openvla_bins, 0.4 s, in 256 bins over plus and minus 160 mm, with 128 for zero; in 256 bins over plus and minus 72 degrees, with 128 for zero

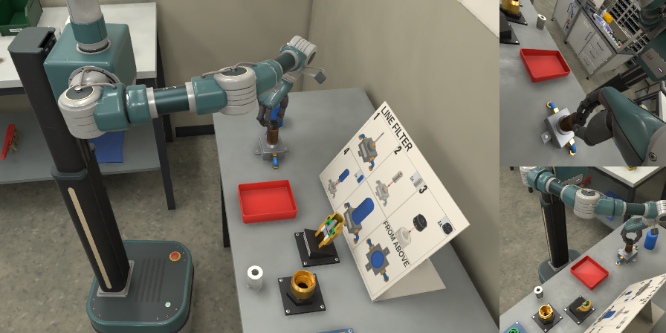R 71 -135 1342, -2 70 71, -77 44 -46, 21, tips 17 29 124, 24 65 125, 5 63 124, -10 40 58, -22 41 52. Base. Camera 968, 1 -71 -70

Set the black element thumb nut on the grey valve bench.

128 127 128 130 67 68 15 126 129 128 128 128 128 128 128 128 128 128 128 128 128 128 128 128 128
